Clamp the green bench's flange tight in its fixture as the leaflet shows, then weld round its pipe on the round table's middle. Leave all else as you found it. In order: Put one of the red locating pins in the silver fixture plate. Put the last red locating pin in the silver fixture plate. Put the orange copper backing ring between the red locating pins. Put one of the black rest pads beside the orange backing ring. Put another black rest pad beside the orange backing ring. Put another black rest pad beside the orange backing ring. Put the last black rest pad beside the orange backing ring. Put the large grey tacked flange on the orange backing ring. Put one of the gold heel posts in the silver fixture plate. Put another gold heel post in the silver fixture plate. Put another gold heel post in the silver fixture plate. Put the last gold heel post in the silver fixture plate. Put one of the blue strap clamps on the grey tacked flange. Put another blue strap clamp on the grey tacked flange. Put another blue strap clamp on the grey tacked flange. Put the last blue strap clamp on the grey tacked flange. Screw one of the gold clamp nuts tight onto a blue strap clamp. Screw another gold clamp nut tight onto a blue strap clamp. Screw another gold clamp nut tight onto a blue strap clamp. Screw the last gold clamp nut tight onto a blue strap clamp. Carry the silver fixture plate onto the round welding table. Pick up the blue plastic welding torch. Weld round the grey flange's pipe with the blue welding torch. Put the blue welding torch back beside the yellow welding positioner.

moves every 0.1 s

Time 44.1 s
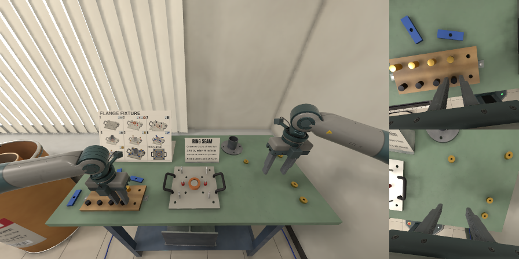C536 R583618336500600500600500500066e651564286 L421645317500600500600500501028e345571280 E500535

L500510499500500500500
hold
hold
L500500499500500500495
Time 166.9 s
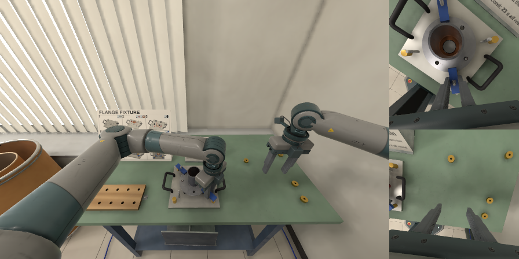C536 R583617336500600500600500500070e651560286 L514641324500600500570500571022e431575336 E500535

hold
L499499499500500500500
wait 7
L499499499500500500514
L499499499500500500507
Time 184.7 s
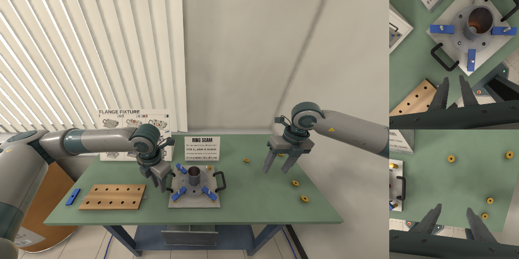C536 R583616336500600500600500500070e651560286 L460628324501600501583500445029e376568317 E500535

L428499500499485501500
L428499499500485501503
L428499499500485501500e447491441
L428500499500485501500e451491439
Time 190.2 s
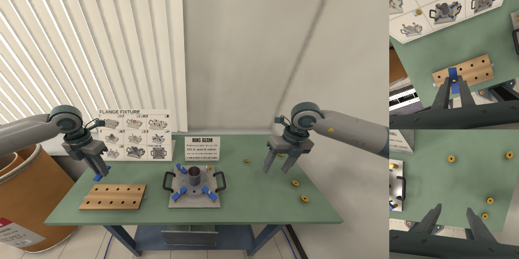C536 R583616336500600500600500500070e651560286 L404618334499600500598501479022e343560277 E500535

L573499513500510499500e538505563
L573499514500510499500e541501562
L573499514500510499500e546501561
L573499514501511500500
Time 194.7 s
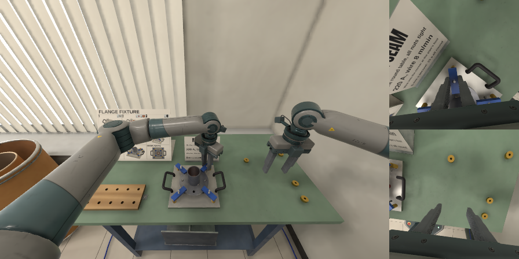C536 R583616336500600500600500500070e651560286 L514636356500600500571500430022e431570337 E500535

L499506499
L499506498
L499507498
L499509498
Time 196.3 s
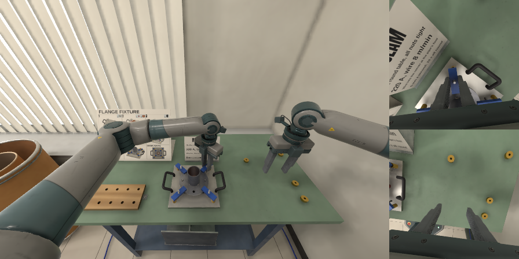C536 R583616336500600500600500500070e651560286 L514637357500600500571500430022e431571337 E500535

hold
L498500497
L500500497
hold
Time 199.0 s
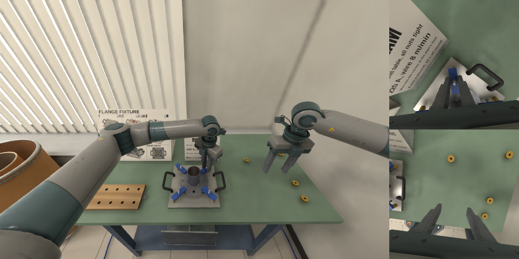C536 R583616336500600500600500500070e651560286 L514640356500600500571500430022e431573336 E500535

R498493505500500500493 L499499499500500500514
R496488513500500500487 L499499499500500500507
R492488530 L499500499
R488492545500500500493
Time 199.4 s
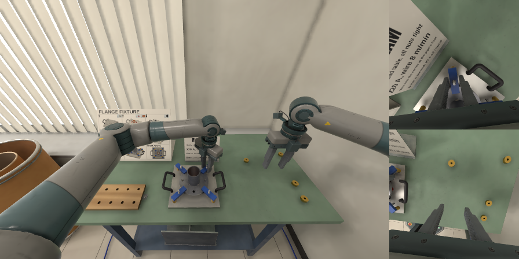C536 R582613341499600500600501500049e649559289 L514640357500600500571500430029e431573337 E500535

R485497558 L499492499
R483499564500500499493 L499480499
R482504567 L499460499500497500500
R483510565501499499500 L498446498500494500500
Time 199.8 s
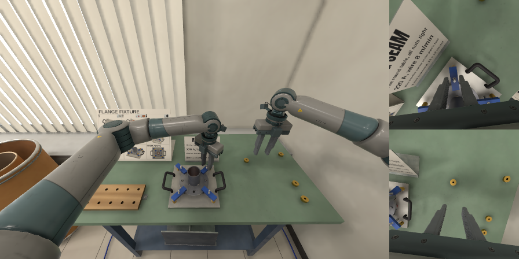C536 R577613361500600499600500500043e639560302 L514633356500600500572500431029e431570336 E500535

R485525558e465508535 L492436497500489500500
R488539547e470517527 L483434495500487500500
R492552532e480522516 L467443492500485500500
R495557518 L452456488500484500500
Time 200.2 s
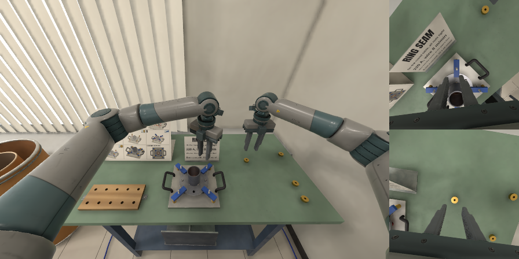C536 R573625376500600499600500501043e629564311 L508613355500600501581501442029e427559337 E500535

R498550507 L439473486499485500500e443486491
R498538501 L432486484499486500500
R499521499 L429495484499487500500
R499510499 L428499483499487500500
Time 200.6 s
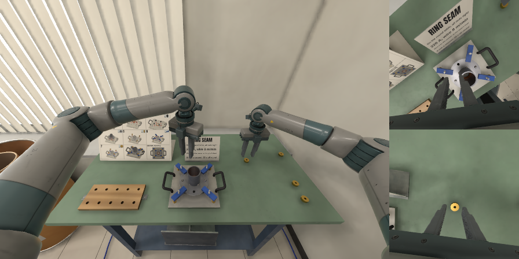C536 R573637377500600500600500501043e628570312 L488608351500600501589500455029e408556333 E500535

L428500483499487500500
L427500483499487500500
L427500483499487501500
L427500483499487501500
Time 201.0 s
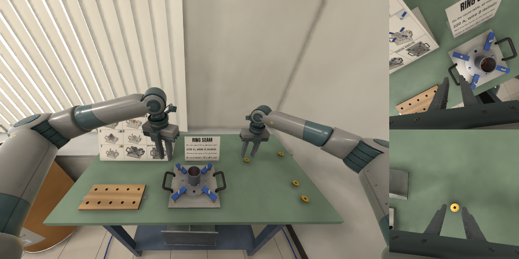C536 R573638377500600500600500501043e628570312 L465609346501600500595500469029e387557324 E500535

L428500483499488501500
L429499483500488500500
L429499483500488500500
L429499483500487500500e445498448
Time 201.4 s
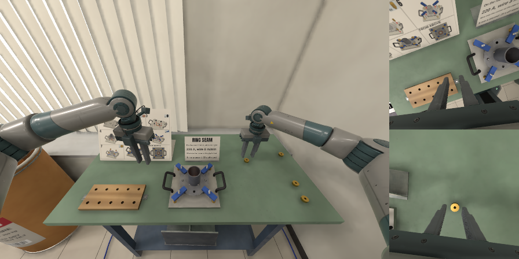C536 R573638377500600500600500501043e628570312 L442609341501600501598499482029e367558310 E500535

L429500483499487501500
L431500484499487501500
L437505485499488501500
L445510487500490501500
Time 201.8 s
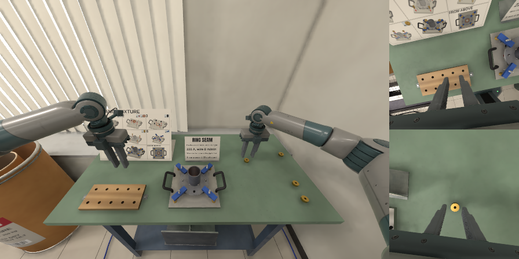C536 R573638377500600500600500501043e628570312 L421609336501600500600499496029e352558293 E500535

L462516491500493501500
L477518494
L490514497
hold
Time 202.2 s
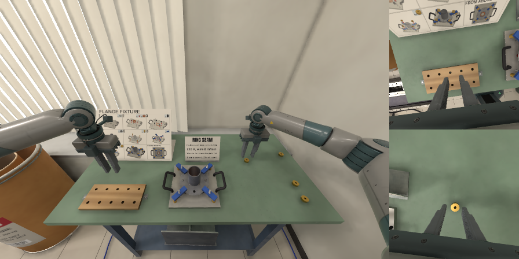C536 R573638378500600500600500501043e628570312 L413615334500600500600500500029e346560284 E500535

hold
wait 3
L501500499
L502500499
hold
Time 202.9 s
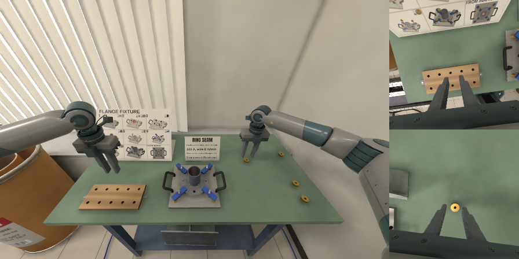C536 R573638378500600500600500501043e628570312 L413615334500600500600500500029e346560284 E500535

hold
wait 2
R501505498
R502511498500500500497
R503519497
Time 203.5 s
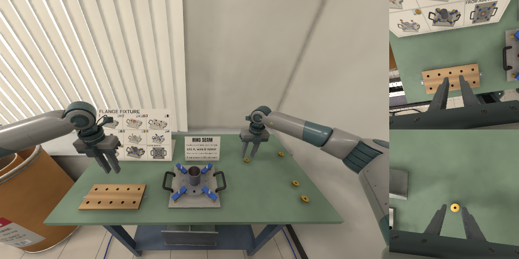C536 R574639377500600500600500501039e628571312 L413615334500600500600500500029e346560284 E500535

R503522498500500500496 L501499499
R502521498
R501517498
R500510499
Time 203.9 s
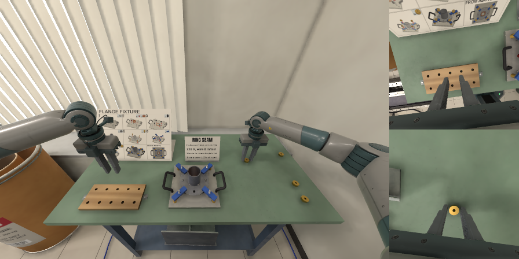C536 R574646377500600499600500501035e628574311 L413615334500600500600500500029e346560284 E500535

hold
hold
R500499499501501500496
hold
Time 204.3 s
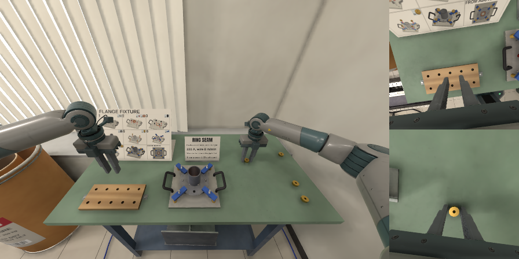C536 R574648377500600500600500501032e628575311 L413615334500600500600500500029e346560284 E500535

hold
hold
hold
R500500498500499500468
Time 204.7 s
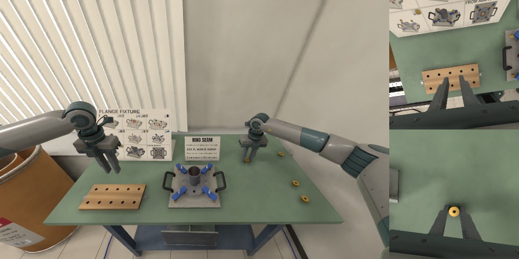C536 R574647377500600500600500500026e628575311 L413615334500600500600500500029e346560284 E500535

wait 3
R500499499
hold
R500495499
R500488499
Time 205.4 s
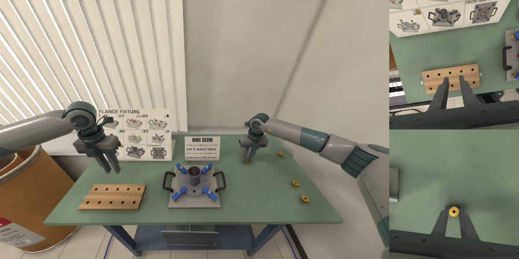C536 R574647377500600500600500501026e628575311 L413615334500600500600500500029e346560284 E500535

R500479499500498501500
R500470499500493500500
R497462498500487500500
R493457497500482500500
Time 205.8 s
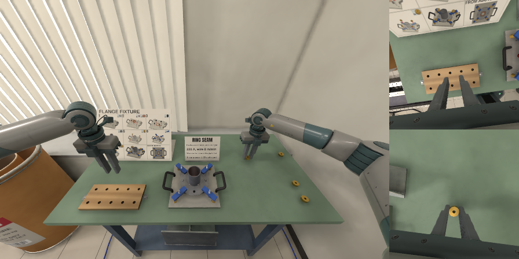C536 R574640377500600500600500507026e629571311 L413615334500600500600500500029e346560284 E500535

R486457494500478500500
R478461492500476500500
R469468489500476500500
R461477486499476500500
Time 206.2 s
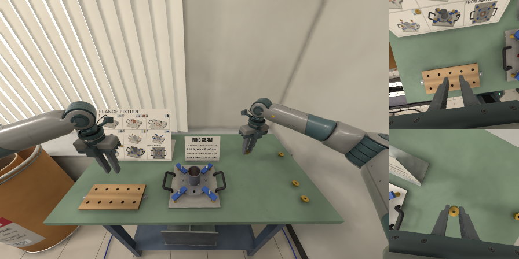C536 R568627375500600501595500531026e627566313 L413615334500600500600500500029e346560284 E500535

R453485483499476500500
R447492480499475500500
R444496479500475500500
R441498479500475500500
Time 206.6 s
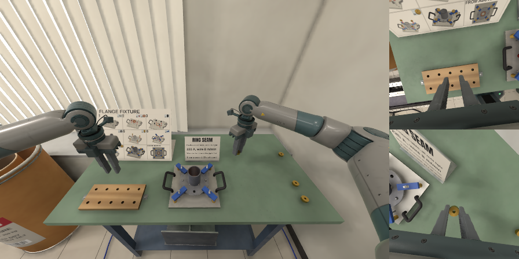C536 R552624369500600500583500556026e620564319 L413615334500600500600500500029e346560284 E500535

R441499479500475501500
R440499479500475501500
R441499478500475501500
R442499478500476500500
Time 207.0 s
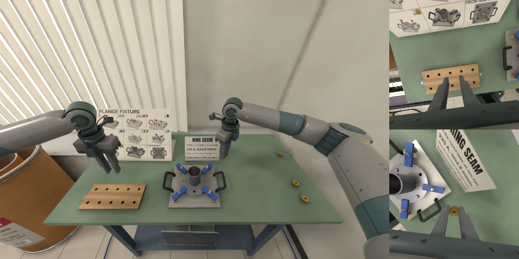C536 R533624363500600500565500576026e609565326 L414615334500600500600500500029e346560284 E500535

R447502480500478500500
R454507483500480500500
R466513487500485501500
R479518491500491501500
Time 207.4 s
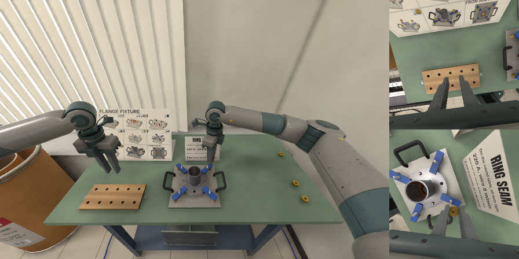C536 R518626357500600500546500589026e598566331 L414615334500600500600500500029e347560284 E500535

R490517495
hold
hold
hold
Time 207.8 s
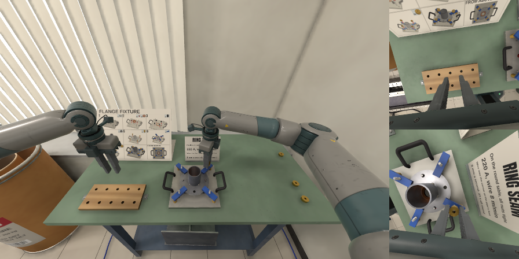C536 R515630356500600500543500591026e596569331 L414615334500600500600500500029e347560284 E500535

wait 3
R502499499
R503499499
hold
hold
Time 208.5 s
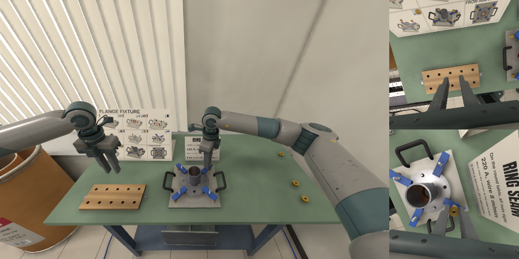C536 R515630356500600500543500590026e596569331 L414615334500600500600500500029e347560284 E500535

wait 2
R500500499
R500502500
R500504500
R500505499
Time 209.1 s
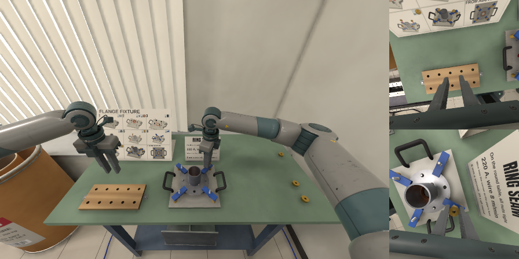C536 R515631357500600500543500590026e596569331 L414615334500600500600500500029e347560284 E500535

R501505499
R501506499
R501506499
R501506499
